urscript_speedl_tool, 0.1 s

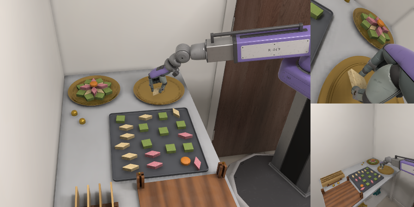R 20 874 1228, 1 100 0, -98 1 20, 4, tips 15 30 122, 15 65 122, 7 33 70, -8 29 64, -17 31 57. Camera 1753, 1 61 79, 100 -2 0

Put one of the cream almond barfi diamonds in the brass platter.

speedl(in_tool([-0.094, 0.031, 0.027, 0.00, 0.00, 0.00]), a=5)
rq_move(255)
set_thumb([0.000, 0.000, 0.000])
set_index([0.000, 0.000, 0.000])
set_middle([0.000, 0.000, 0.000])
set_ring([0.000, 0.000, 0.000])
set_little([0.000, 0.000, 0.000])
